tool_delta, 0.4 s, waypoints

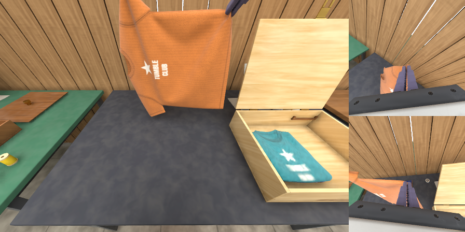R 163 -6 446, -15 64 75, 95 29 -6, 3. L -162 -66 520, 0 57 82, 70 -59 41, 5. Base. Head 0 42. Camera 1286, 0 67 74, 100 0 0

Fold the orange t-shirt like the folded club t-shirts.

R538506540489510477497 L499502501500500484502 B500500500 E501500
